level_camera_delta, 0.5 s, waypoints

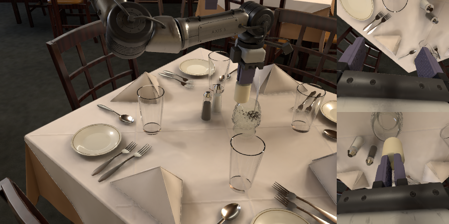R 218 455 815, -1 100 0, 15 0 -99, 9. L 137 320 1098, 0 100 0, -3 0 -100, 94. Camera 1429, 0 58 82, 100 0 0

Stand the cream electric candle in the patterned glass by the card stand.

R529508515500500499498 L500500500500500500500
